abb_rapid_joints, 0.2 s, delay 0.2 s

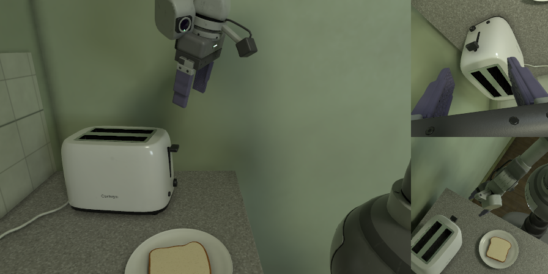R joints -20 9 -4 125 -23 26 15, 467 82 318, 40 -7 -91, -30 93 -21, 72. Torso joints 303. Camera 83 435 406, 65 -68 -34, -72 -70 0
MoveAbsJ [-19.6,9.4,-4.1,125.2,-22.8,25.6,14.8], vmax, fine, tool0;
g_MoveTo 72.0;
Set_torso [303.4];

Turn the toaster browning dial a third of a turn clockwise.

MoveAbsJ [-45.4,16.4,-36.8,135.2,-57.3,-0.1,41.3], vmax, fine, tool0;
g_MoveTo 68.0;
